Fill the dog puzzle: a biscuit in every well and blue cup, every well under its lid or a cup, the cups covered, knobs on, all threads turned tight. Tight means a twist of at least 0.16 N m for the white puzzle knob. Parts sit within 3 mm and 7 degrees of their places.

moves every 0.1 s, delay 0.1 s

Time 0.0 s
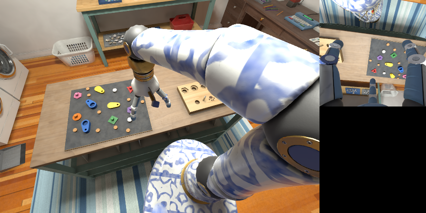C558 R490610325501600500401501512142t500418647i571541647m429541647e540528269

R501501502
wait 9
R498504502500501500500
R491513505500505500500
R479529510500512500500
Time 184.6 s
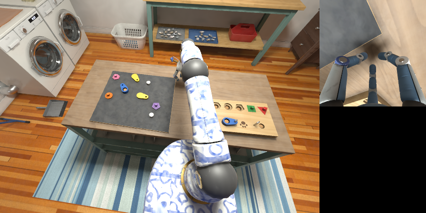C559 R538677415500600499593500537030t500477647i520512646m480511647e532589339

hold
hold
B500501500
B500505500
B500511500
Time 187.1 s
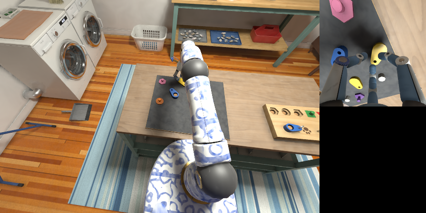C559 R538677415500600499593500537030t500477647i520512646m480511647e532589339

B500539499
B500535499
B500530500
B500524500
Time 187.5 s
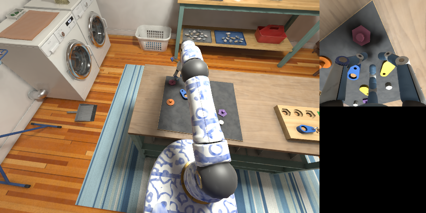C559 R539677415500600499593500537030t500477647i520512646m480511647e530589339

B500518500
B500514500
B500508500
hold
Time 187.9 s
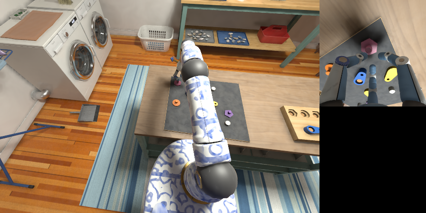C559 R539677415500600499593500537030t500477647i520512646m480511647e532589339

hold
hold
hold
R495504500
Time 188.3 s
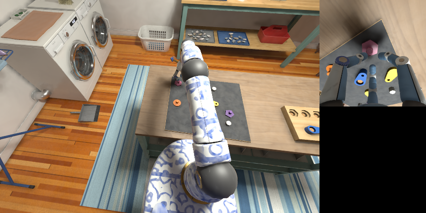C559 R538677415500600499593500537030t500477647i520512646m480511647e532589339

R490507500
R490508500
R495508499
R498510499
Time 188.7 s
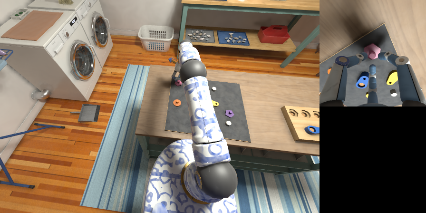C559 R535679415500600499593500537030t500477647i520512646m480511647e530590339

R499512500
R500511500
R500508500
R500504500
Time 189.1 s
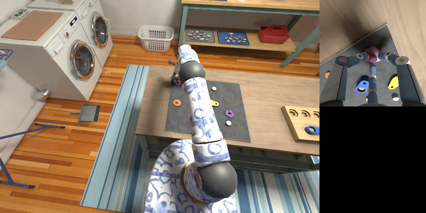C559 R535684415500600499593500537030t500477647i520512646m480511647e530593339

hold
hold
R500501500t500503500i498499500m502499500
Rt500505500i497498500m504498500
Rt500505500i497498500m504498500
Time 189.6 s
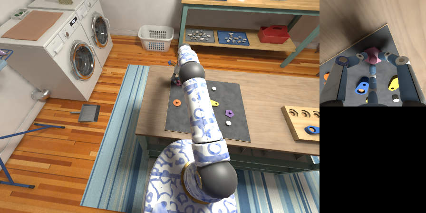C559 R535684415500600499593500537029t500478647i520512646m480511647e530593340

Rt500505500i496498500m504498500
Rt500505500i496498500m504498500
Rt500505500i496498500m504498500
Rt500501500i501500500m502499500
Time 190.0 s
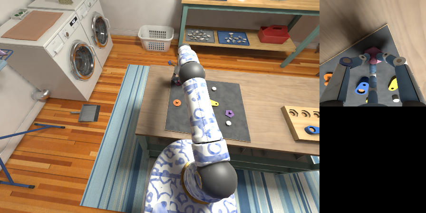C559 R535684415500600499593500537018t500484647i516509646m485509647e530593340

Rt500503498i496497498m504497498
Rt500506496i492495495m508495495
Rt500506497i492496496m507496496
R500499500i493496497
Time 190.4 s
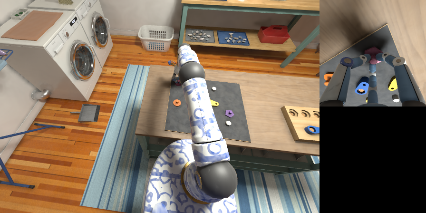C559 R535684415500600499593500537015t500486646i515509646m486508646e530593340

R502491499t500505498
R506482496501501500500
R520479488501503500500
R534481479500504500500
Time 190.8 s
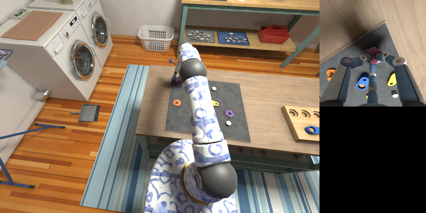C559 R539678413500600501594500535016t500486646i515509646m486508646e531585337

R543487474499505500500t500506497i493496496m508496496
R547492471499506500500t500507497i492495496m509495496
R548496471499506500500i491494495m510495495
R549497470499506499500
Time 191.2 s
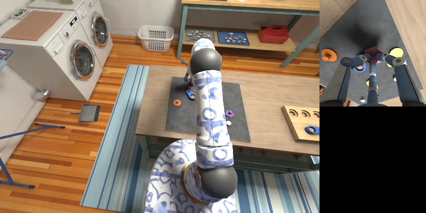C559 R558673401499600500596501527015t500486646i514508646m486508646e538572332

R548498471500506499500
R548499470500506500500
R548500470499506500500
R548500471499506500500
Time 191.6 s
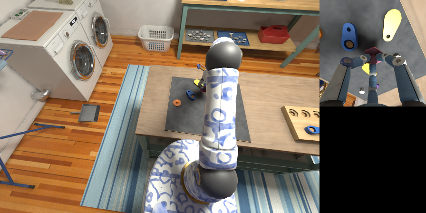C559 R577672389500600501598500519015t500486646i514508646m486508646e545566329

R547500471499506500500
R548500470499506499500
R548500470500506499500
R548501470500506500500
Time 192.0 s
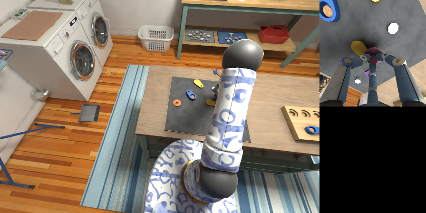C559 R598672376500600500599500510015t500486646i514508646m486508646e555562325

R548501471500506500500
R546501472499506500500
R539501476499505499500
R528501482500504499500
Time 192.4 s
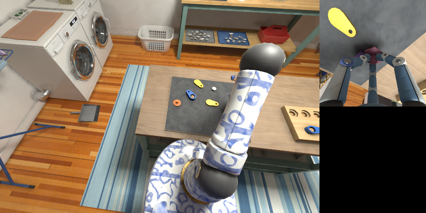C559 R619672363500600500600500501015t500486646i514508646m486508646e569562321

R515501489
R505500496
hold
hold
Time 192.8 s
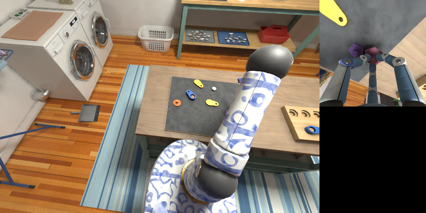C559 R623672360500600500600500499015t500486646i514508646m486508646e571562320

Ri490496496
hold
hold
R499502500
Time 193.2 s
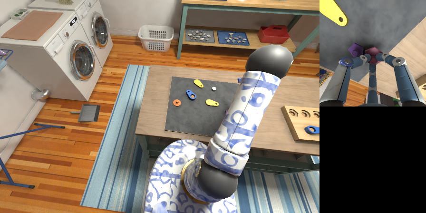C559 R623672360500600500600500499015t500486646i514509646m486508646e571562320

hold
R500501500
hold
Ri491494495
B500498500
B500493500
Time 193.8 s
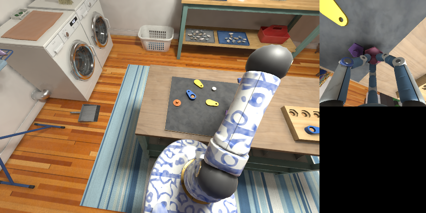C559 R623672360500600500600500499015t500486646i514508646m486508646e571562320

B500485500
B500477500
B500470501
B500464501
